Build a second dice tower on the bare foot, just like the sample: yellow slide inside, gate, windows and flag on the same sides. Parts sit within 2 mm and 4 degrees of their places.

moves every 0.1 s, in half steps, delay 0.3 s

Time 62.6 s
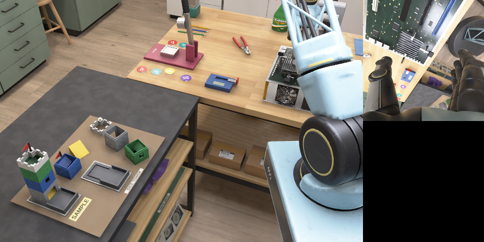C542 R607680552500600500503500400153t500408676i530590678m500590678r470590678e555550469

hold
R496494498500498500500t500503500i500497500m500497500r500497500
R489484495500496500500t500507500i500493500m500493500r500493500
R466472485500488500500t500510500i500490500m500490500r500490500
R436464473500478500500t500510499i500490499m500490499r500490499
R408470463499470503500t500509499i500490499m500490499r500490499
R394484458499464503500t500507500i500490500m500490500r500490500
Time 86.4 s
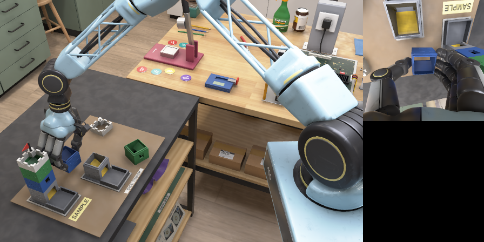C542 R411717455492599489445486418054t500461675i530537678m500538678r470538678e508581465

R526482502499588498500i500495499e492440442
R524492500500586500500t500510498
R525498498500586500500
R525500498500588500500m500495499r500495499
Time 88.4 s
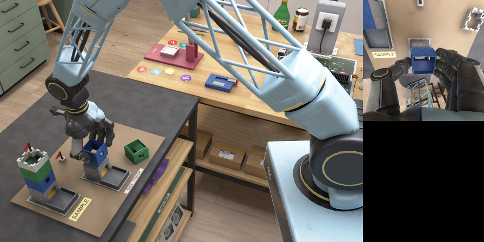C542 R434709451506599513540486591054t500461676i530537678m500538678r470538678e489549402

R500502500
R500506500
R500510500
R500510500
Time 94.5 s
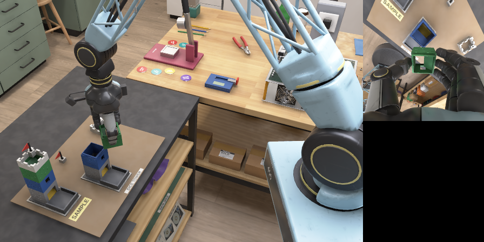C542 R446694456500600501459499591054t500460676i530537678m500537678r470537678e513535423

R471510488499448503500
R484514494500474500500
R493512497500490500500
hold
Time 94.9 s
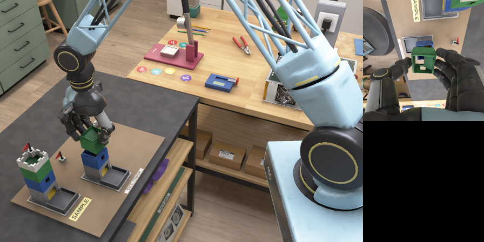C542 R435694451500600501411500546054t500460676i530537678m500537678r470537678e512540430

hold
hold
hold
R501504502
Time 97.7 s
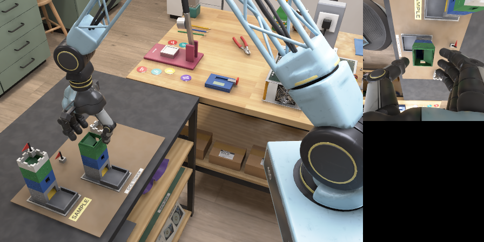C542 R435694455499600501408499540073t500451676i530546678m500547678r470547678e513541432

R486592623500508500500e450588551
R471598621501510502500e425598524
R458590606501508502500e432604524
R458576588503506501500
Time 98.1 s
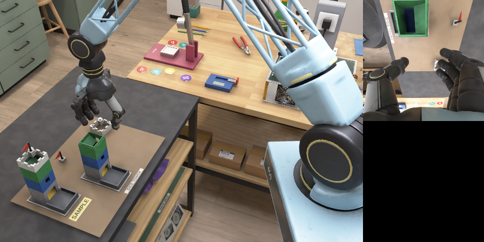C542 R439702478501600500411501545074t500451676i530547678m500547678r470547678e513550446

R471550561503504501500
R483526528
R491506508504502502500
hold
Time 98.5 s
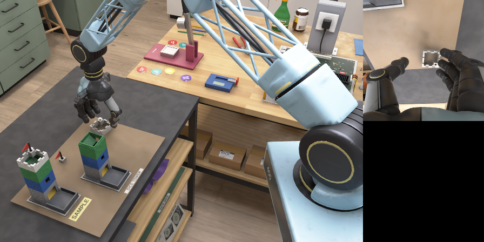C542 R431721501501600499414502551074t500451676i530547678m500547678r470547678e500573453

R500500500501500502500
R500500500
hold
hold
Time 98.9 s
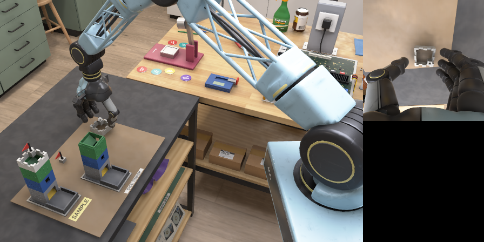C542 R429724505501600500415501552074t500451676i530547678m500548678r470547678e498578454

R499508498
R496516498
R497522499
R498524501t500502500i500498500m500498500r500498500
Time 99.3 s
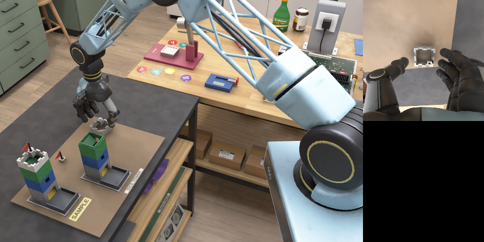C542 R429724505500600500415500552074t500451676i530547678m500548678r470547678e498578454

R500522500t500505500i500495500m500495500r500495500
R499518498t500509500i500491500m500491500r500491500
R499510498t500505500i500495500m500495500r500495500
R500504500t500505500i500495500m500495500r500495500
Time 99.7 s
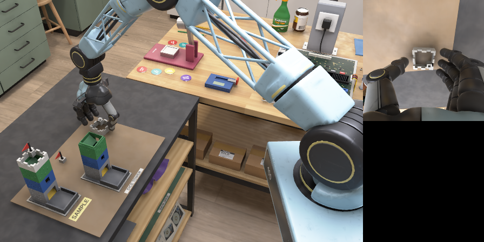C542 R428729505500600500415500552073t500451676i530547678m500547678r470547678e497582455

R500502500t500505500i500495500m500495500r500495500
Ri500498500m500497500r500498500
Rt500501500r500499500
Rt500504499i500498500m500498499r500498500
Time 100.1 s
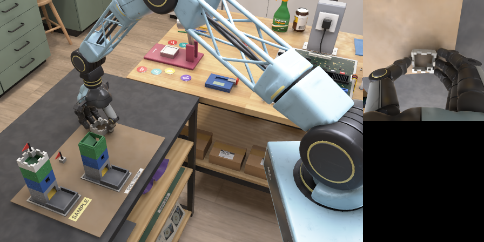C542 R428731505500600500415500552060t500457676i530540678m500540678r470540678e496583455

R502498499t500509498i500495499m500495499r500495499
R502494499t500514497i500493499m500492499r500492499
R500484500
R500460500i500493499
R501434494t500511498i500494499r500494499
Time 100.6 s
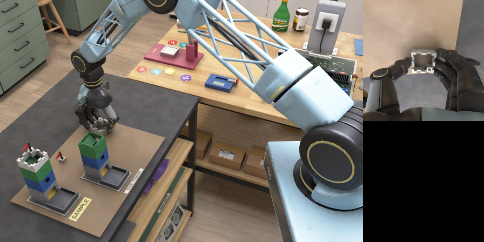C542 R428731505500600500414500552054t500460676i530538678m500538678r470538678e496583455

R502412477500498500500t500510498i500495499m500494499
R504402456500496500500t500509499r500495499
R507398425500494500500t500508499i500496500m500495499
R511398401499494498500
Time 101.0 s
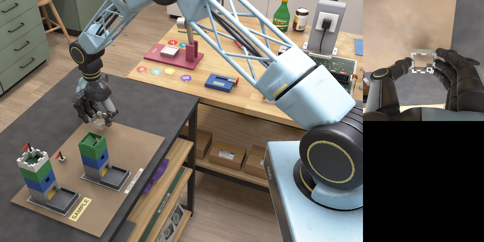C542 R429721504500600500414500552054t500461676i530537678m500537678r470537678e498577454

R512402388499492498500r500496499
R513414383499492498500m500496499e533412432
R513438383499492498500t500507498e528430438
R511462384498490497500i500497499
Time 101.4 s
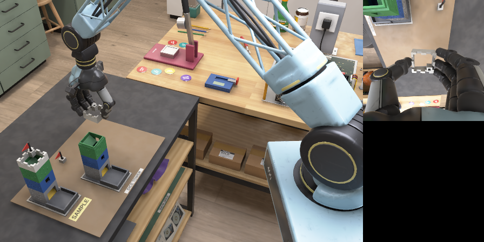C542 R430699487499600501412499548054t500460676i530537678m500537678r470537678e504557443

R509486395498492497500
R508498412499494498500t500508498i500496499
R507510442t500509498m500495499r500495499
R504516471497498499500t500510498i500495499
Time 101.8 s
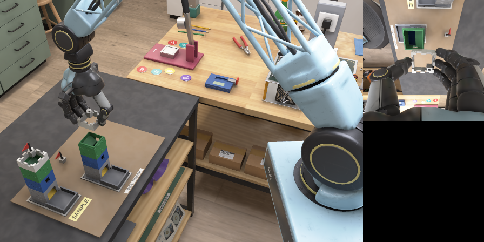C542 R433687460500600501409499541054t500460676i530537678m500537678r470537678e510539425

R502512489m500494499
hold
hold
hold
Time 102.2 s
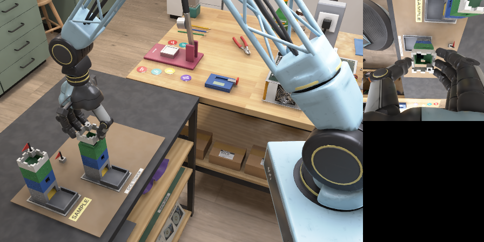C542 R434690451500600500408500540054t500460675i530537678m500537678r470537678e510537422

hold
R498504501
R497508499501500502500
R498512501
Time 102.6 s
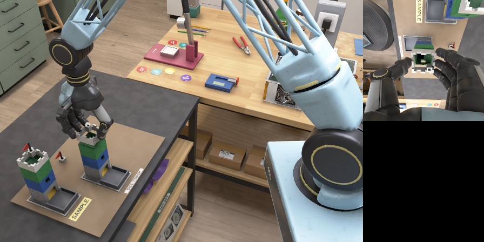C542 R434690451500600500408500540054t500460675i530537678m500537678r470537678e510538422

R500510500
R502510499
R502510499
R500510500
